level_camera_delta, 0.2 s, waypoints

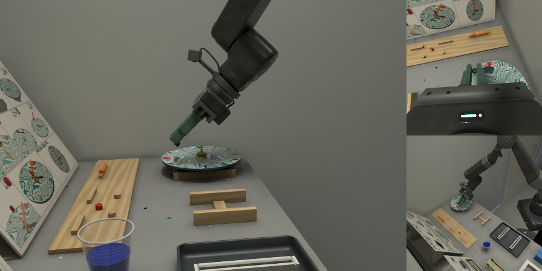R -59 182 781, -71 71 2, 3 0 100, 11. Camera 275, -1 23 97, 100 3 0

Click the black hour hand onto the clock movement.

R531501534500501499489
